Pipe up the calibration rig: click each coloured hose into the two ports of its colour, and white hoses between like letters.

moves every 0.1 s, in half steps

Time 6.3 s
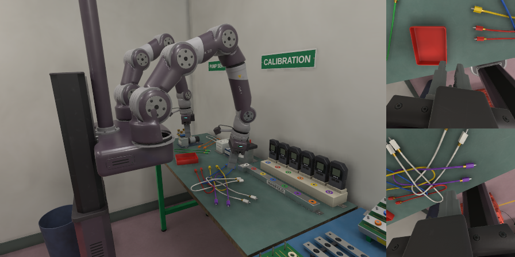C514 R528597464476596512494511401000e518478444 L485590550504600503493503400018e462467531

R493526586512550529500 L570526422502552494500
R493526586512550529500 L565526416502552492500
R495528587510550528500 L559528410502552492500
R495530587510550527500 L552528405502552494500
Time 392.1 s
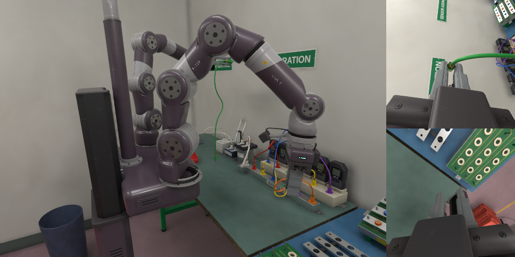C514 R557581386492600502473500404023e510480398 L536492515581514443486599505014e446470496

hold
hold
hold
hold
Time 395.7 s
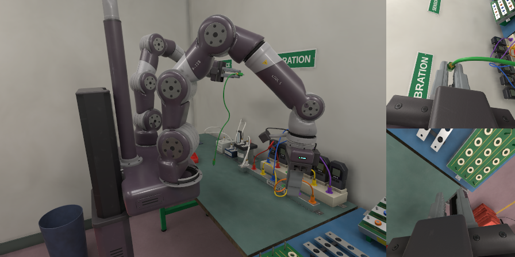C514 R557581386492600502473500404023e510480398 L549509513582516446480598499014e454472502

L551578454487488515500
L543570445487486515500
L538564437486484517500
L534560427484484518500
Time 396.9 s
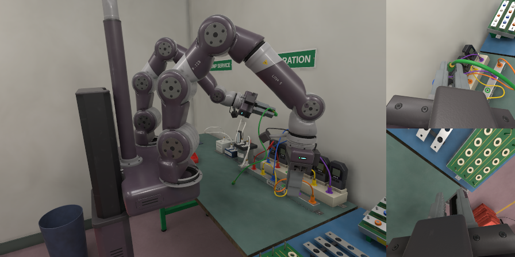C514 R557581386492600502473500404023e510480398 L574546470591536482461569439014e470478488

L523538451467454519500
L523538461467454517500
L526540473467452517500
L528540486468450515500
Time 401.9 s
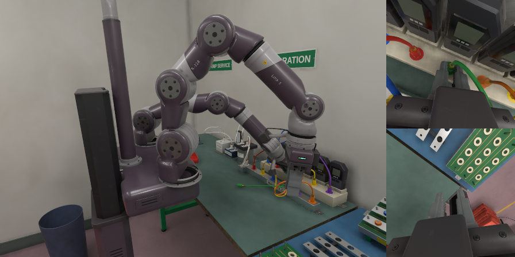C514 R557581385492600502473500404023e510480398 L601620496553573543562500422014e518532479

L492534506496500507500
L492532506496500507500
L494524504496500505500
L495514503499500504500
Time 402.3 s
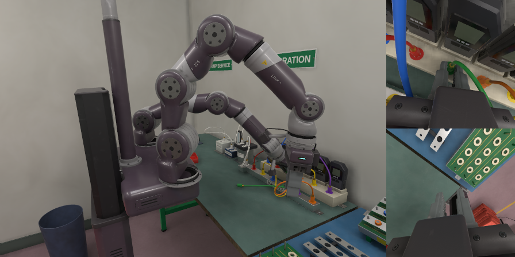C514 R557581385492600502473500404023e511480398 L601620496553573543562500422014e518532479

L497504503499500502500
L497498501498500499500
L497496501499500497500
hold
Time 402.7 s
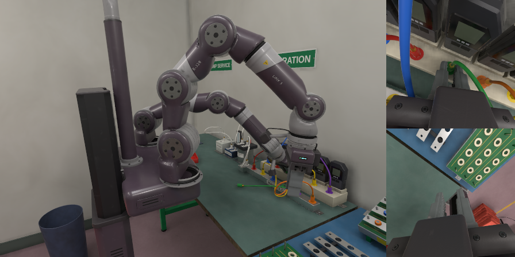C514 R557581386492600502473500404023e510480398 L601620496554573542562500422014e518531479

hold
L497496501500500500510
hold
hold
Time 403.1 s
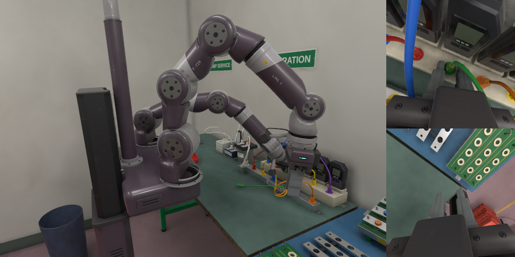C514 R557581386492600502473500404023e510480398 L601619496553573543562500422024e518531479

hold
L496496499
L485478489
L470458477
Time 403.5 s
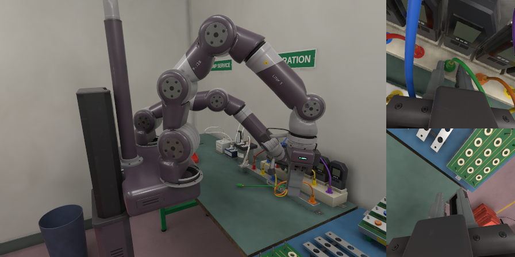C514 R557581386492600502473500404023e510480398 L599616494554573542562500422024e517528478

L456438462
L445428450
L438422444500502500500
L436426443500504500500
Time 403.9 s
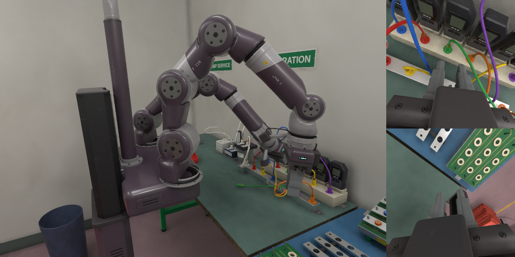C514 R557581386492600502473500404023e510480398 L588601483555572542561499421024e509512473

L436428445502506501500
L432428450502508501500
L427426453502512501500
R496498505 L423428460502514501500
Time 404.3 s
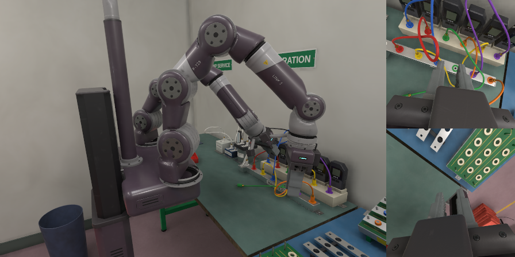C514 R557581386492600502473500404023e510480398 L573585472559571538554500416024e496496469

R493502523502502501500 L416430481501518498500
R488504544503504503500 L410438504501522498500
R483508570502508507500 L409450527502524501500
R480510588504510508500 L411460547501524503500
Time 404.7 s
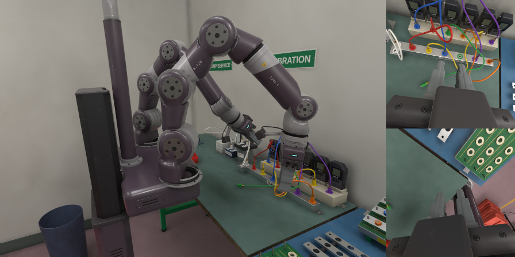C514 R555583397488599504468500405023e511480401 L555573474565570528539500408024e477482475

R477512596508512509500 L415468561499526502500
R477514596507512511500 L417476567500526500500
R479514596508514513500 L418484576501524503500e407476552
R480514592509514511500 L423490580501520504500e413484541
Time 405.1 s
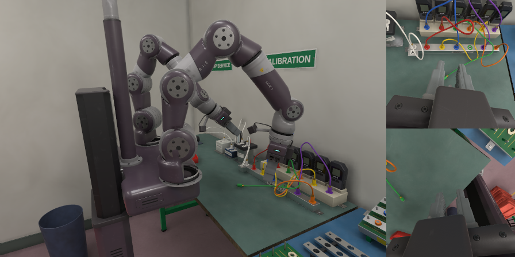C514 R551586418480597510459501409023e513481407 L538568488569571515521500402024e456474488

R484514575508512509500 L438496566501516504500e432492526
R488510557508510509500 L453502552501510503500e454498512
R492508550506510506500 L464502545501508503500e469496505
R493508548506508506500 L467502544501508504500e479494501
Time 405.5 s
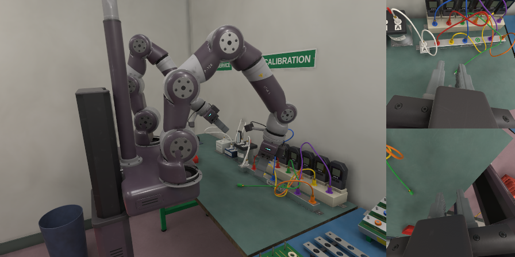C514 R548589431476596516453502412023e516483412 L528568499569572508512500401024e443473491

R493508548506508506500 L465504548501508504500e485492499
R493510548506508506500 L465504550501508503500
R493510548504508506500 L465502548501508503500
R491512552506510508500 L462502551501508504500
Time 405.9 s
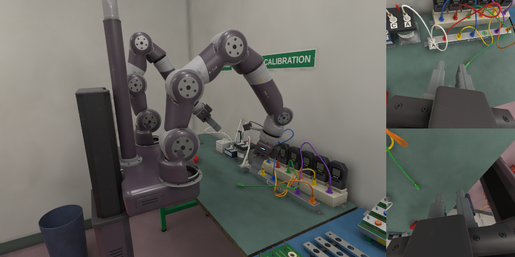C514 R547591441472594520447502415023e519485416 L521569509568574504506500400024e442471491

R491516565508512509500 L454504565503510505500
R493522580509514511500 L442506580502512507500
R494530589508516513500 L437510589501514509500
R498538590509516511500 L438514591501514509500e525504540
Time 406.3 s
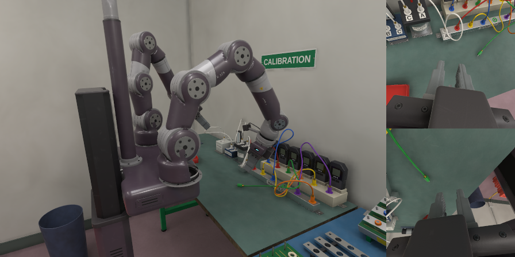C514 R545597459466590528439501421023e525491424 L508570526564577497496499400024e445470494

R501544587509514511500 L440514592504514508500e521508551
R501548580509514511500 L438514593504514508500e514508566
R504556573508512509500 L440514592503512509500e509510575
R504562564508512507500 L444514589503512509500e504514573
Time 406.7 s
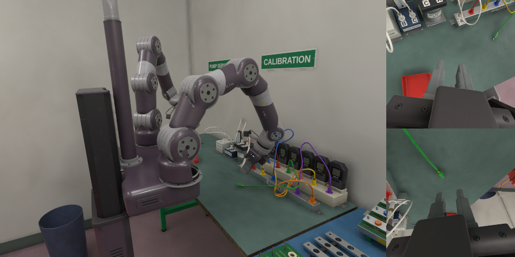C514 R546609476462585535432500427023e532503434 L495574546559580491486499401024e448472508

R504554546506510506500 L455512572504510508500e498514558
R503540528 L467508550503506505500e497512541
R503520511 L484502524e498506520
R500506500503502499500 Le500502506
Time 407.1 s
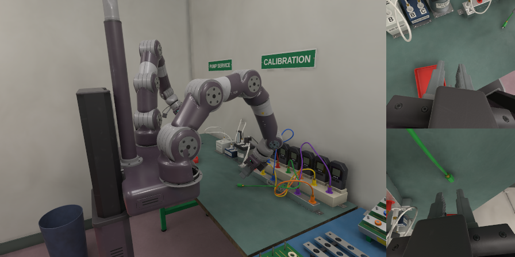C514 R547616482461584538429499429023e536511439 L489576555557582489482499402024e447475517

hold
hold
hold
hold
R501498498 L501498498
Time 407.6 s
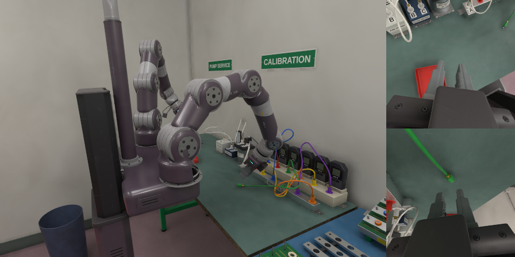C514 R547616482461583539429500430023e536511438 L490575555556582490482500402024e448475517

R501498496 L501498496
hold
hold
hold
R495522503501492503500
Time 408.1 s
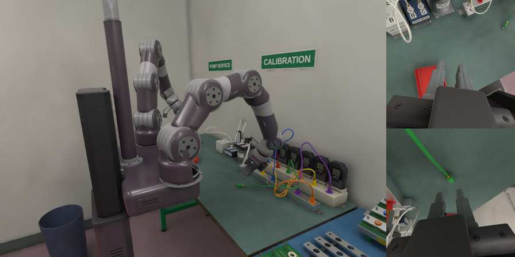C514 R547616481461583539429500430023e536511438 L490575555556582490482500402024e448475517

R491544508503484503500
R489548509
R487538508502496501500
R487528506
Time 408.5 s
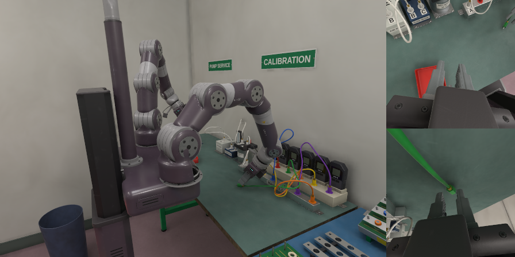C514 R545626484457582537435500424023e539520442 L490576555556582490482500402024e448475517

R492518504
R495512503
R497506501
hold
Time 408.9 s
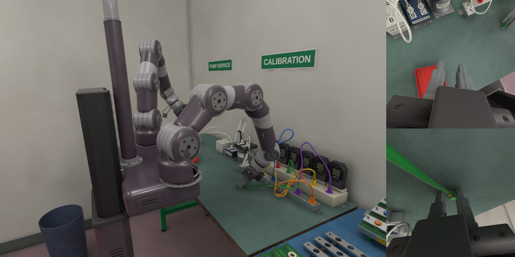C514 R544629485457582537435500424023e539523443 L490575555556582490482500402024e448475517

hold
hold
hold
R499498497500500500477
hold
